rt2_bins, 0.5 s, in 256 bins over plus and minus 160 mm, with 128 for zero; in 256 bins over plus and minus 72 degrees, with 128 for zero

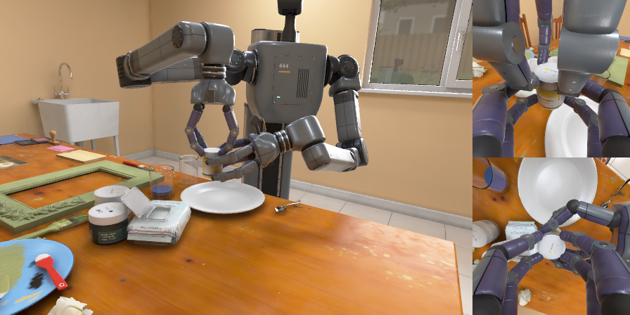R 480 -360 961, 0 0 -100, 24 97 0, 28, tips 22 -23 175, 22 24 175, -22 26 175, -22 -25 175. L 481 -356 916, -8 -94 -34, -100 8 0, 43, tips 23 31 175, 22 -31 175, -22 -32 175, -22 32 175. Camera 1257 -475 1147, -94 22 -26, 22 98 4

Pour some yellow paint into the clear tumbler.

0 128 128 128 128 128 183 233 128 130 127 128 124 126 128 124 126 128 132 126 128 128 128 128 128 128 208 128 128 128 128 128 128 128 127 129 128 127 128
